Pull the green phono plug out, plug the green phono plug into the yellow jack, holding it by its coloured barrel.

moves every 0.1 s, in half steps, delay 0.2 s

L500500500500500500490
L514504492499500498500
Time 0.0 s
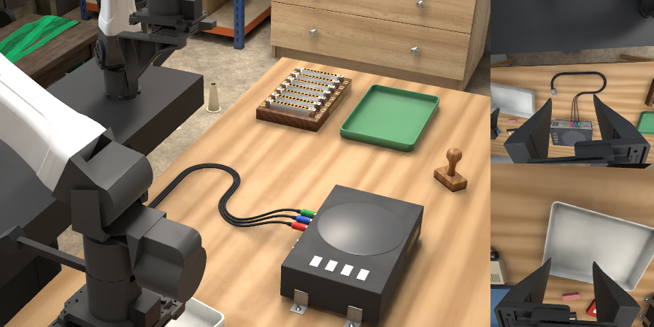C532 R457673416500600498542502591075 L467637528499600498544502590075

L533510477498500497484
L562518464499502494500
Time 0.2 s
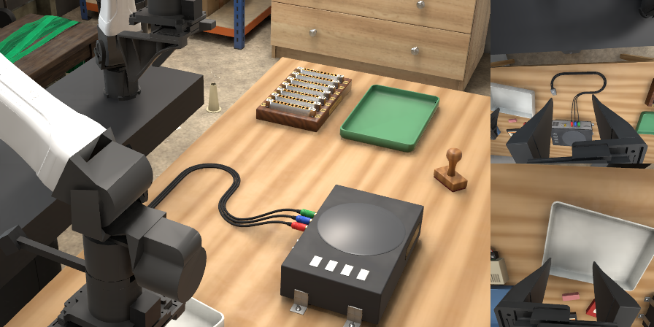C532 R457673416500600498542502591075 L467637528499600498544502590065

L595528448498502489490
L621538436494502483500
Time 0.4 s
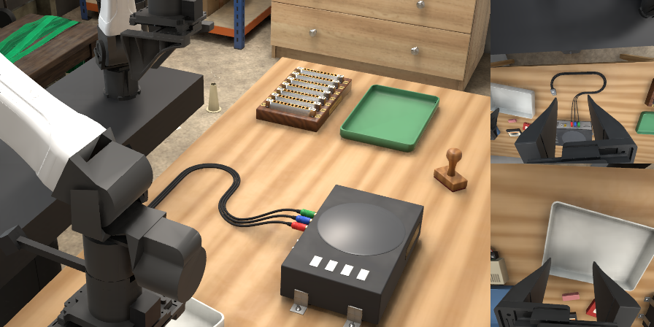C532 R457673416500600498542502591075 L468637528499600499544502590055

L633544433491504475490
L637550433490508469500
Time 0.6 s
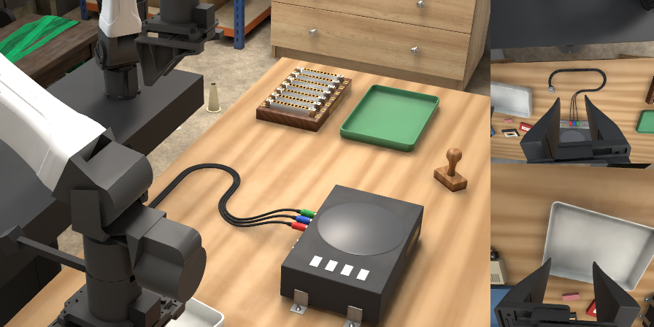C532 R457673416500600498542502591075 L474639525499600500542501591045

L641554431491508463490
L644558429489508460500
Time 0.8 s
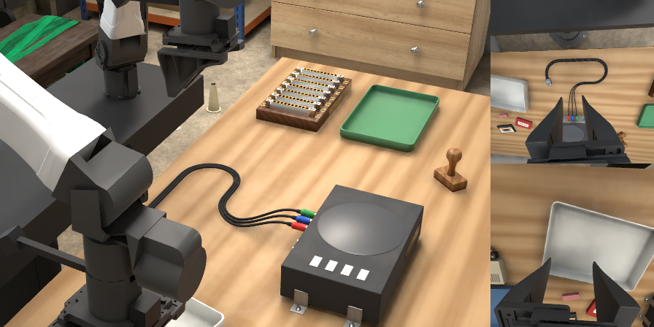C532 R457673416500600498542502591075 L482642521502600499542500591035

L646562428490508457490
L647564429489508455500
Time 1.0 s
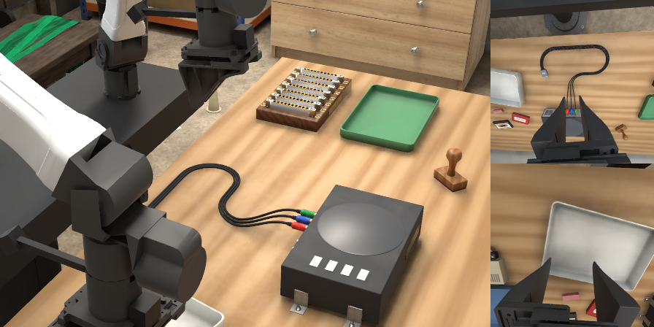C532 R457673416500600498542502591075 L490646518508600498543498590025

L647568429490506457500
L646572428489506460500
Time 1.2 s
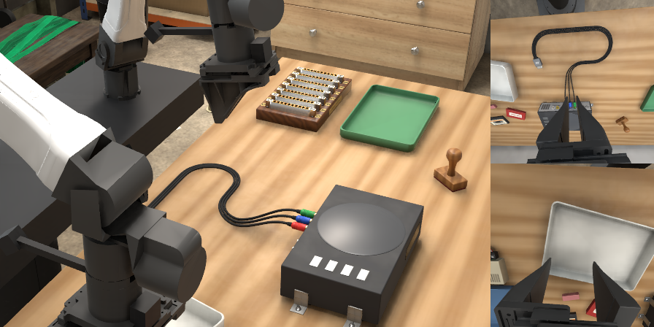C532 R457673416500600498542502591075 L498651514516599497544496590015

L644578429490504466500
L632582436492504472500
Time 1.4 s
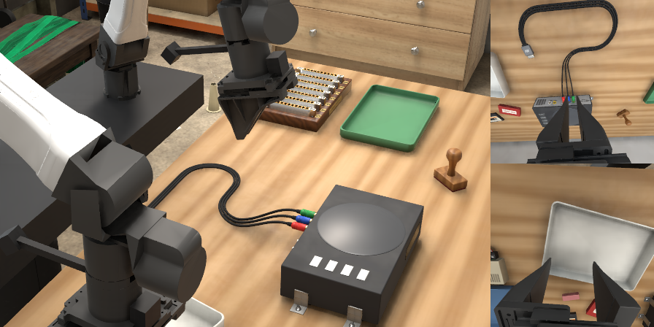C532 R457673416500600498542502591075 L506656510523597496545493589015

L614582445
L585584463
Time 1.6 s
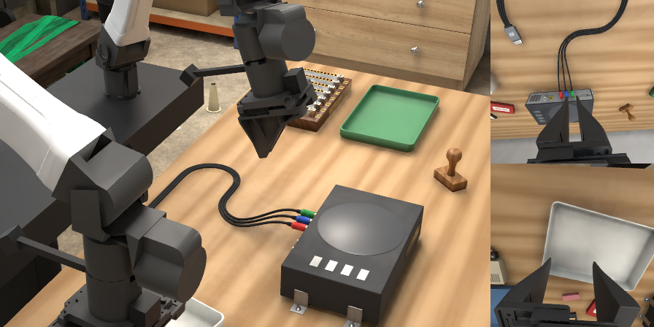C532 R457673416500600498542502591075 L514662506529596494545492589015

L557584481499502491500
L536574489500502496500
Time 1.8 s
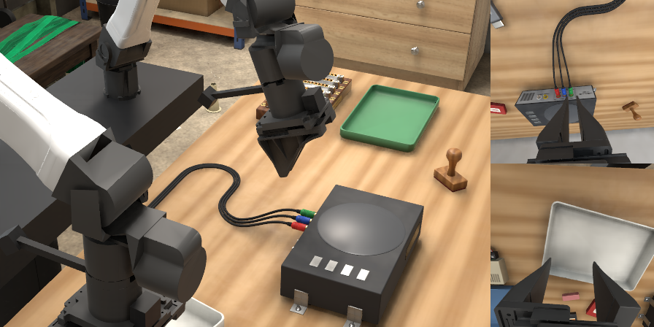C532 R457673416500600498542502591075 L521668503531595494545491589015

L520562494
L511552498501502502500
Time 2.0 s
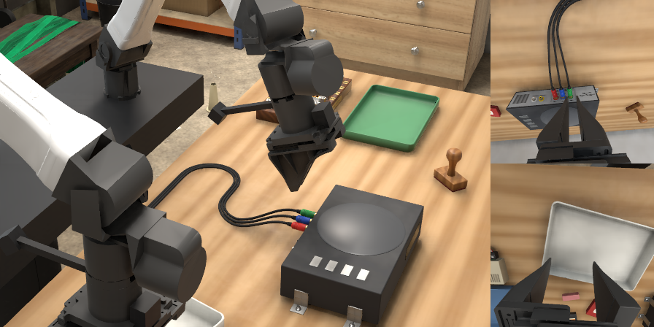C532 R457673416500600498542502591075 L524673502533594493545491589015

L503542501500502504500
hold
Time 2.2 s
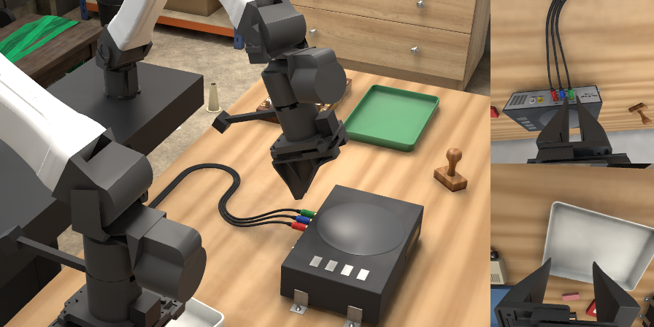C532 R457673416500600498542502591075 L525676501534594492545491589015

hold
hold
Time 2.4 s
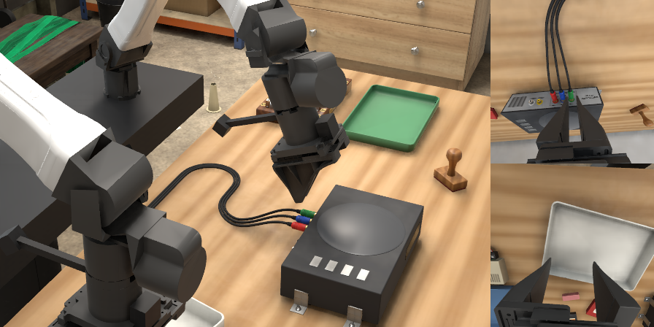C532 R457673416500600498542502591075 L525677501533594492545491589015

hold
L506526501501504506500
L510524496
L518532487499504506500
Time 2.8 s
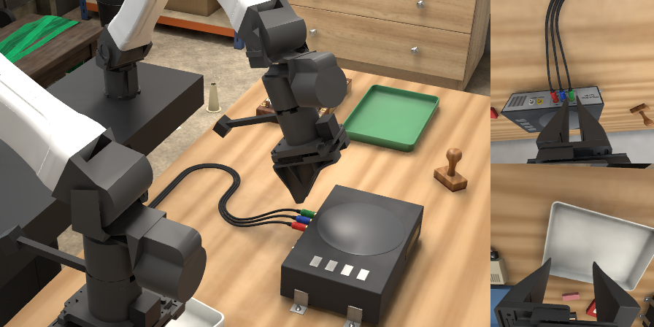C532 R457673416500600498542502591075 L525677500534594492545492589015

L524538478496504505500
L518548484496504505500
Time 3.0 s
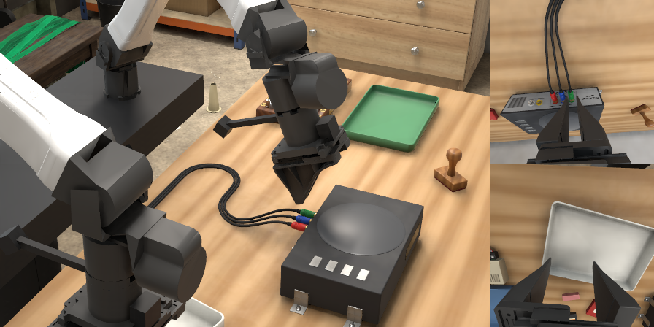C532 R457673416500600498542502591075 L526678500533594492546492588015

L510556496499504506500
L506552501500504504500
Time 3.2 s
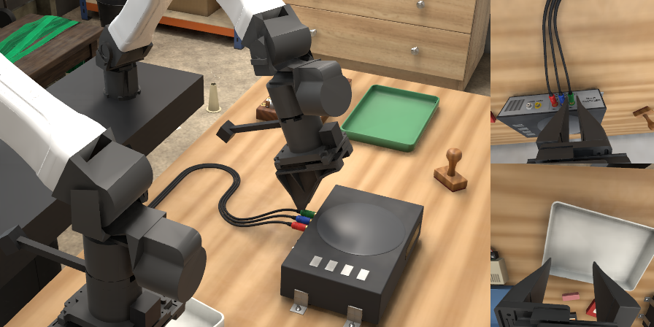C532 R457673416500600498542502591075 L527680500532595492546492588015

L504548502500502504500
L502546503
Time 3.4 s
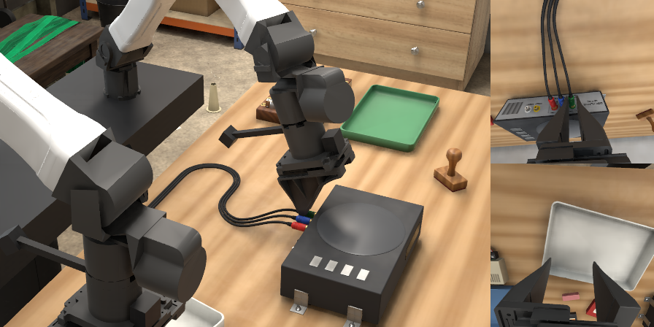C532 R457673416500600498542502591075 L527682499531595492547493588015

hold
hold
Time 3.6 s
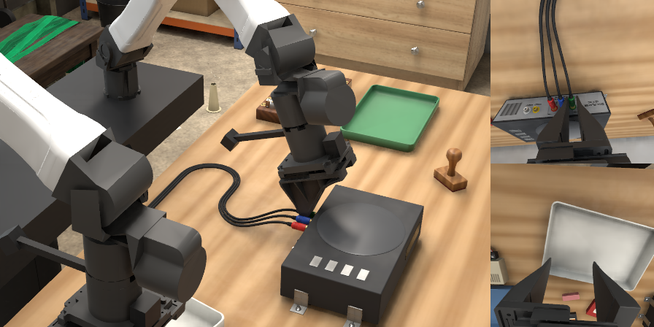C532 R457673416500600498542502591075 L527683499531595491547493588015

hold
hold
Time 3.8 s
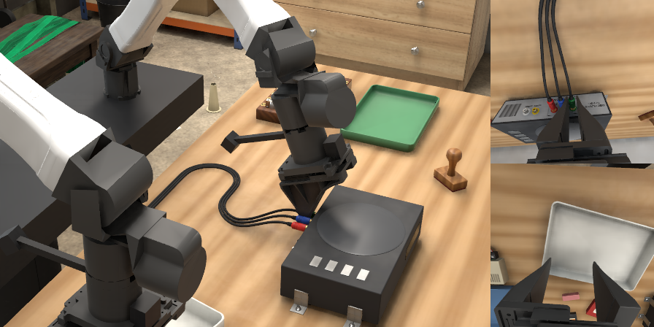C532 R457673416500600498542502591075 L528684499531595491547493588015

L498534508501502506485
hold
hold
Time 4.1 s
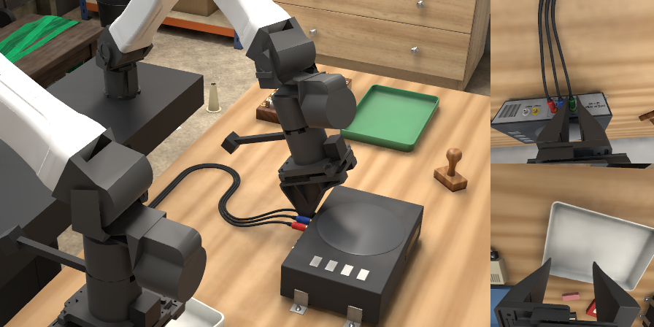C532 R457673416500600498542502591075 L528684499531595491547493588015

L498534508
hold
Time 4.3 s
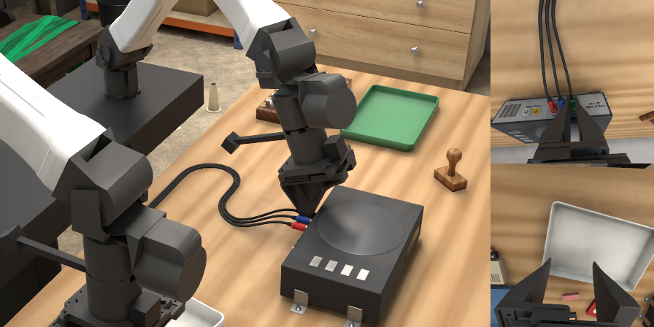C532 R457673416500600498542502591075 L528684499531595491547493588010

hold
L483508506
L465486508503502505500
L443488522511502514500
L418494539520504525500
L395500558529506536500
L371504576536506546500
L347506591544508555500
L324506607552508564500
L314504614555510569500
L312504615556510571500
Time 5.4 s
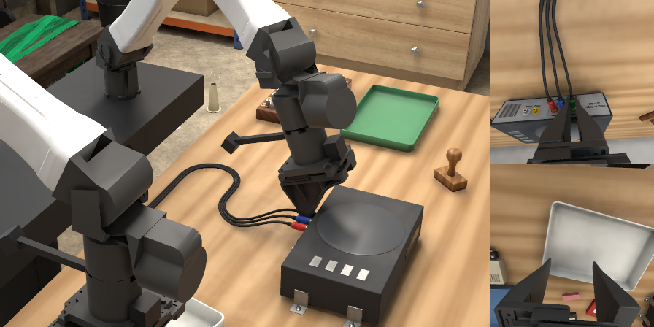C532 R457673416500600498542502591075 L526684499530595491548493588010

L342504594546508559500
L423502546522502528500
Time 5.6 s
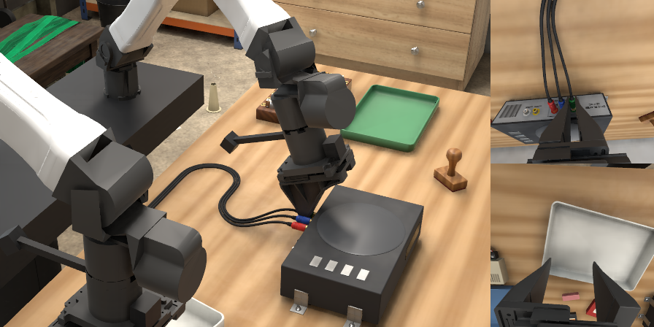C532 R457673416500600498542502591075 L525684500529595492548492588010

L490494506500496504500
L510496494
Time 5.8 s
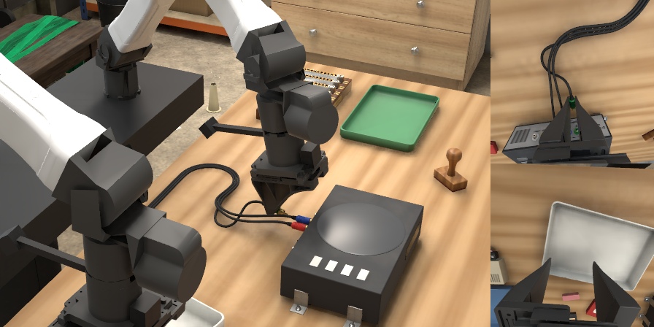C532 R457673416500600498542502591075 L510685508511599506553489584010

hold
hold
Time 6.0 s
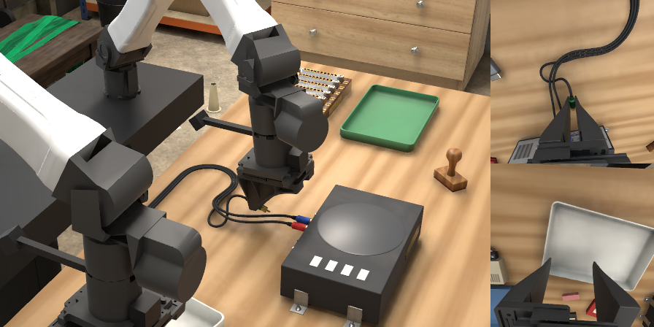C532 R457673416500600498542502591075 L508685509508599509554488583010

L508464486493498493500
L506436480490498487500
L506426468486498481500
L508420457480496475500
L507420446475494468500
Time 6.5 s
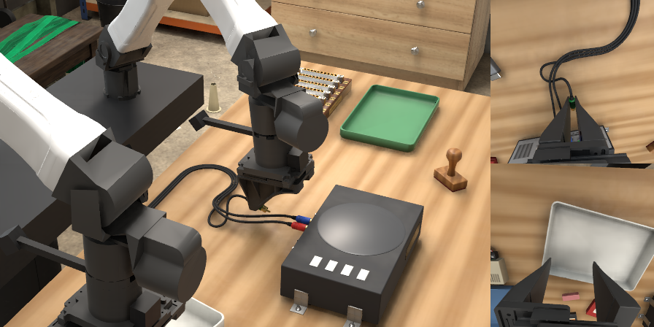C532 R457673416500600498542502591075 L508685509509599509554488583010

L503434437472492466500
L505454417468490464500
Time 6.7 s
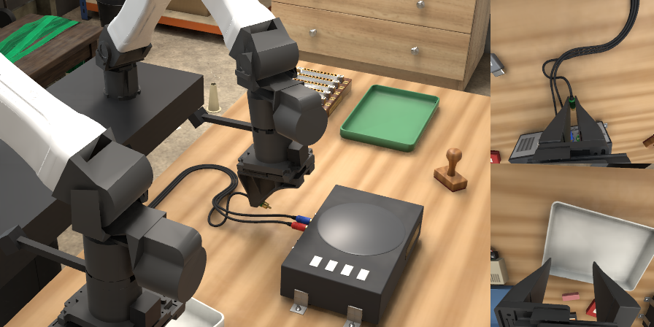C532 R457673416500600498542502591075 L508682508512599506553488584010

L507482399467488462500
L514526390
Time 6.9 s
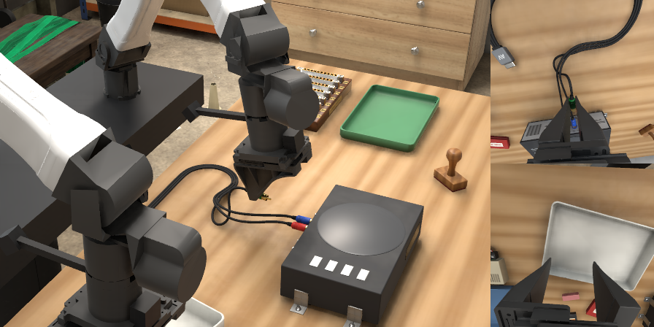C532 R457673416500600498542502591075 L508677504518598502552489585011

L523564394485490479500
L539578423496490490500
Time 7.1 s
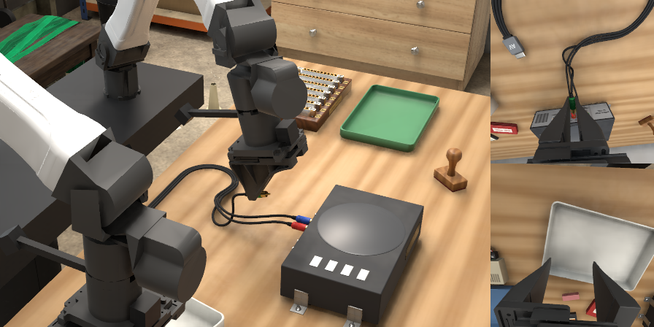C532 R457673416500600498542502591075 L508675499524597496551491586010

L553578457505488497500
L549552484506492499500
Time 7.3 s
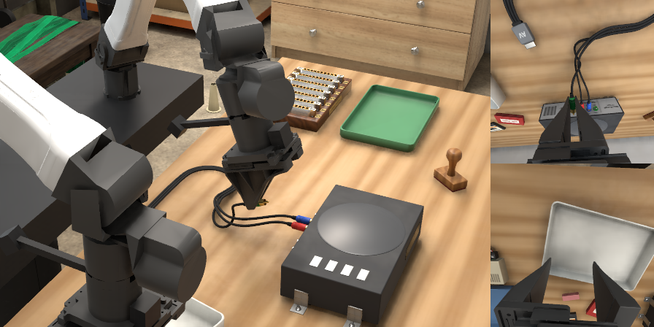C532 R457673416500600498542502591075 L507675492530595491549492587009

L540518496503496498500
L531502497500500500500
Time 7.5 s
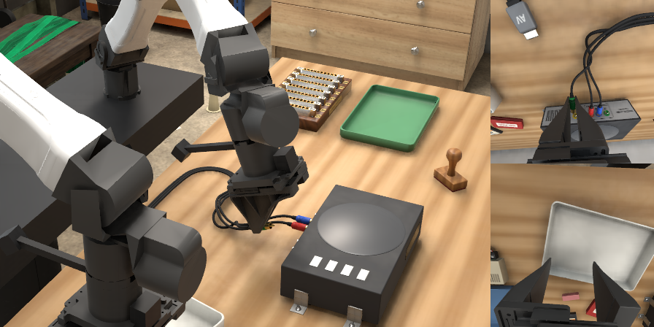C532 R457673416500600498542502591075 L510683487530595493548491587010

L519500493499502503500
L510508494500504504500
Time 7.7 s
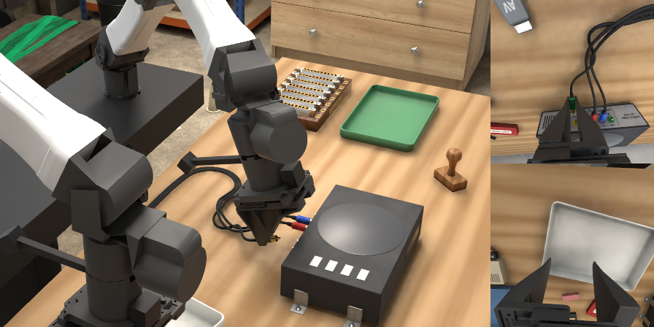C532 R457673416500600498542502591075 L513685486530595494547491588010

L507514496
hold
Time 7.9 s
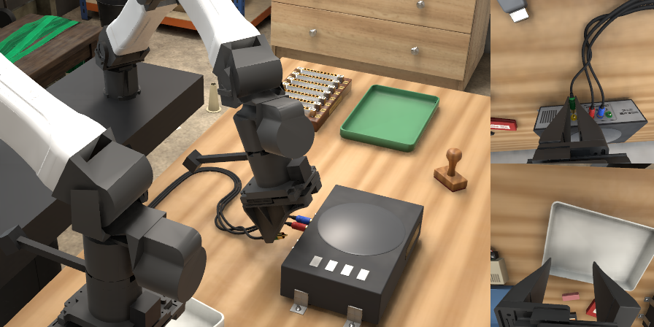C532 R457673416500600498542502591075 L515684486531595493546492588010

hold
hold
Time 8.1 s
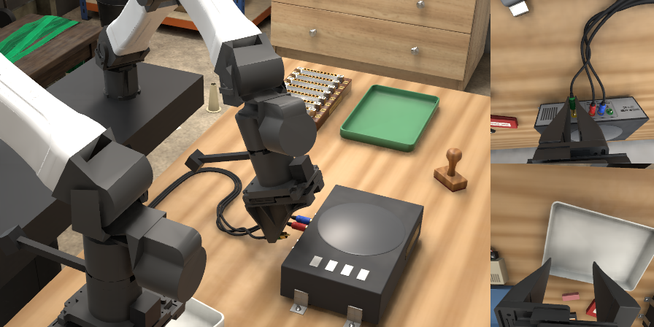C532 R457673416500600498542502591075 L515683485531595492547492588009

hold
hold
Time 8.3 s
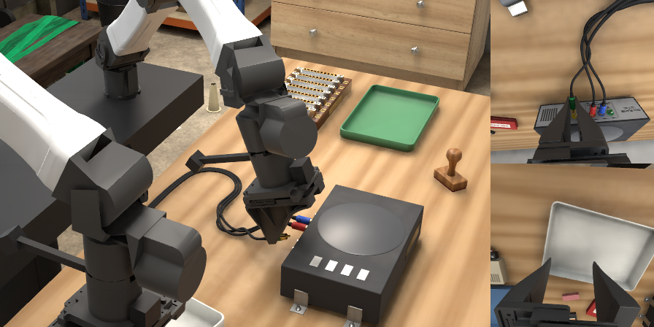C532 R457673416500600498542502591075 L515684485531595492547492588009

L503512501507500515500
L501512502510500524500
L500510507515500531500
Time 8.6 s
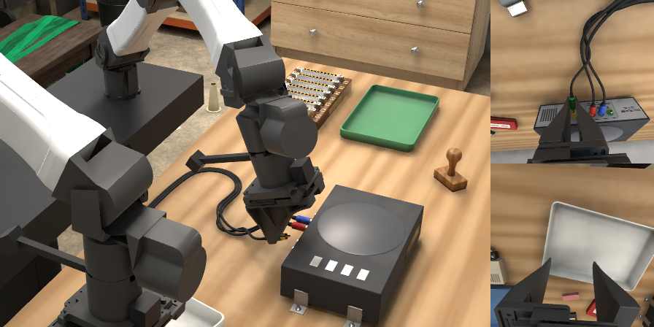C532 R457673416500600498542502591075 L515684485531595492547492588009

L489508524516500537500
L472510546520500539500
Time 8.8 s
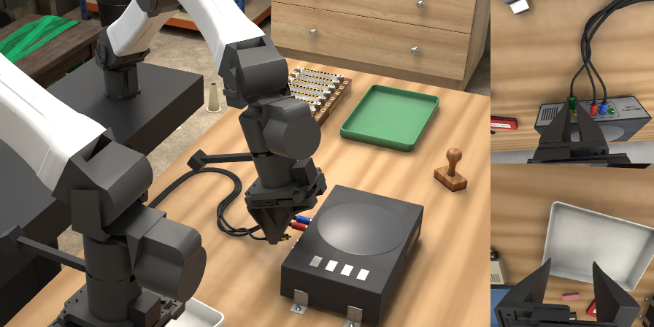C532 R457673416500600498542502591075 L516684484528596494547492588009

L466512554519500538500
L463510561519500538500
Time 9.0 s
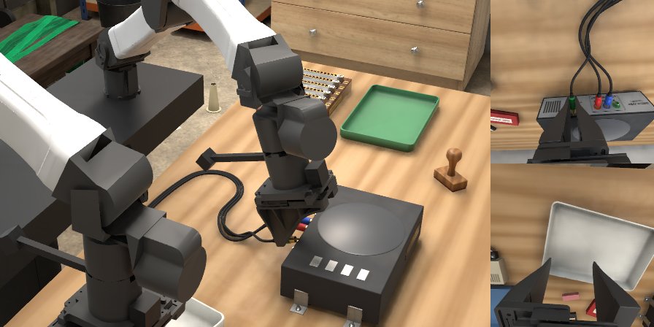C532 R457673416500600498542502591075 L516684483522597496548493588009

L459512559519500538500
L459510552515500535500
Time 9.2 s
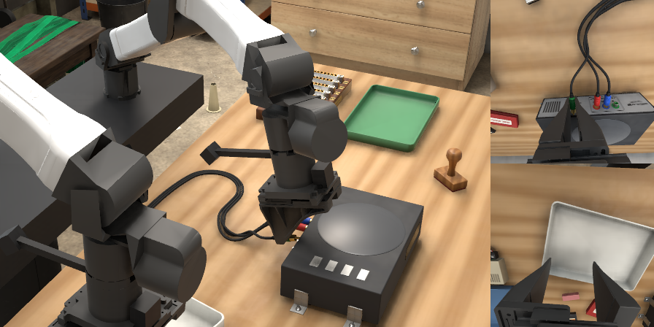C532 R457673416500600498542502591075 L515684485515599499548494588009

L464508544512500530500
L469508533509500525500
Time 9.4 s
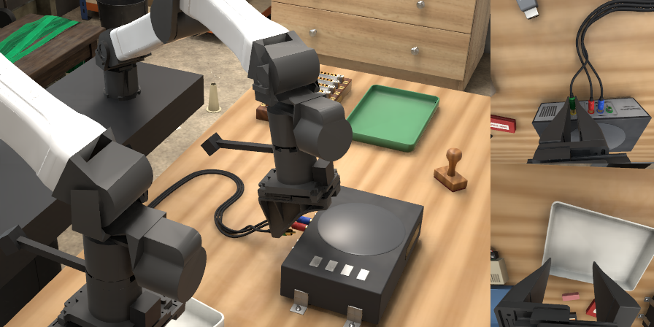C532 R457673416500600498542502591075 L513685490507600504548493588009

L475504528507502519500
hold
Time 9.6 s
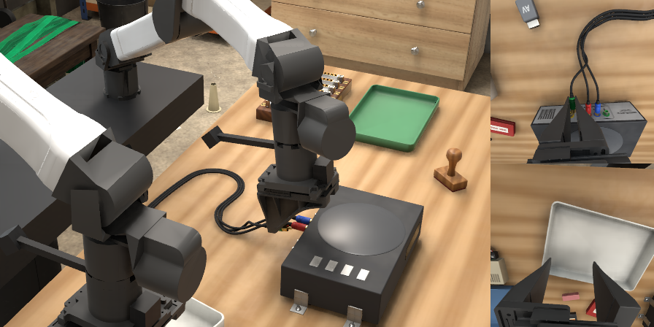C532 R457673416500600498542502591075 L511686492502600506548494588009

hold
hold
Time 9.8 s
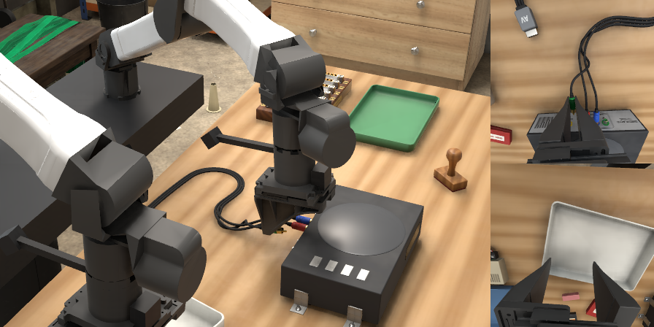C532 R457673416500600498542502591075 L509689495496599510548493588009

hold
hold
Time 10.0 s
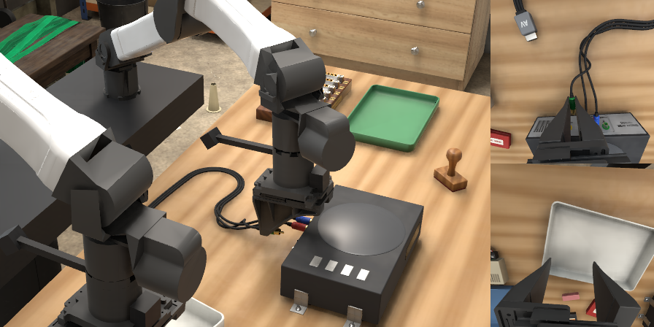C532 R457673416500600498542502591075 L507690496493599512548493587009

hold
hold
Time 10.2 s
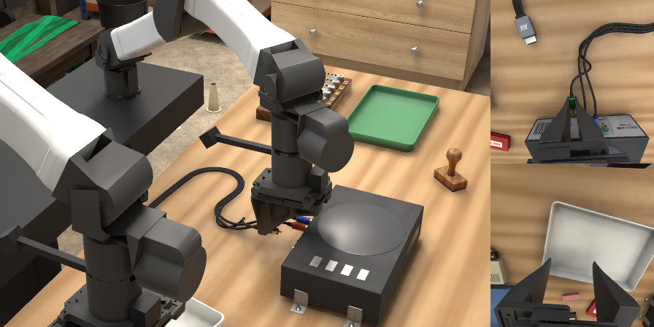C532 R457673416500600498542502591075 L507689496493599513548492587009

hold
hold
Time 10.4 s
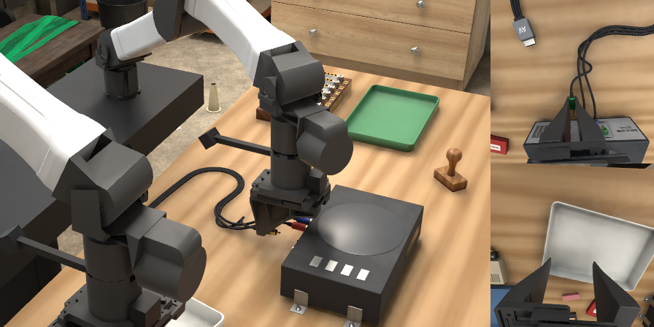C532 R457673416500600498542502591075 L507689496493599512548493587009

hold
L504478495
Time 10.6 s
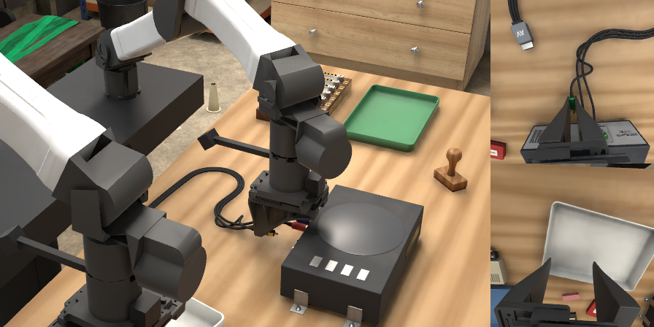C532 R457673416500600498542502591075 L507689496493599512548493587009

L501480487493500493500
L505474474490500480500
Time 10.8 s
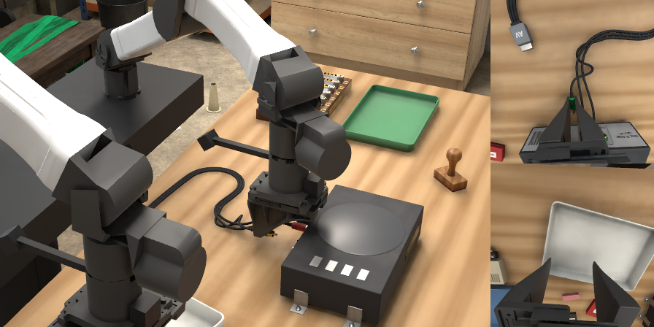C532 R457673416500600498542502591075 L508688495494599511548494587009

L504474465486502471500
L503478463485500465500
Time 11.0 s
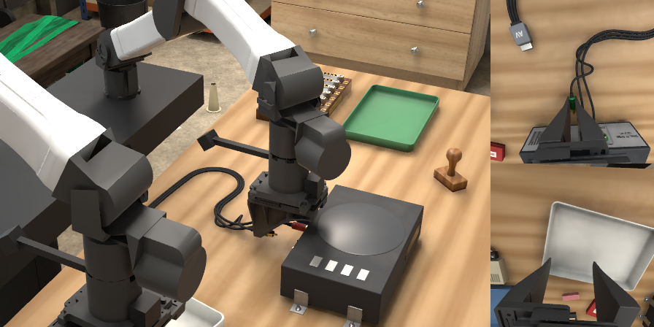C532 R457673416500600498542502591075 L508688495495599510548494587009

L497478462482502460500
L503476456476500454500
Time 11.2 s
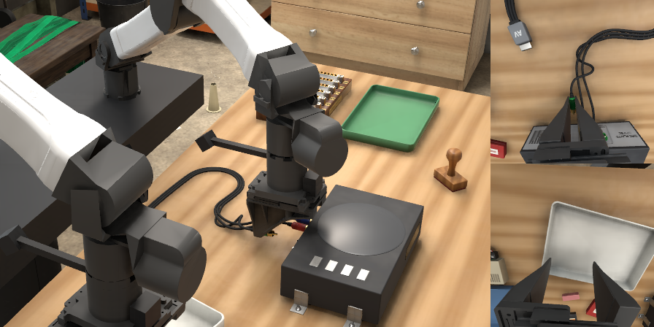C532 R457673416500600498542502591075 L509687493499600506548495587009

L511470453469498451500
L516466454468496452500
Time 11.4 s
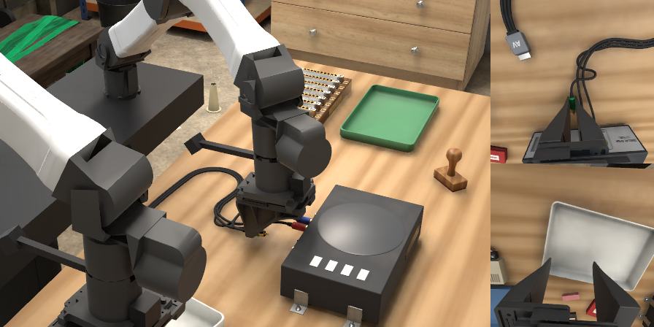C532 R457673416500600498542502591075 L507687492505600506549492587009

L518468461469494458500
L517472466473494465500
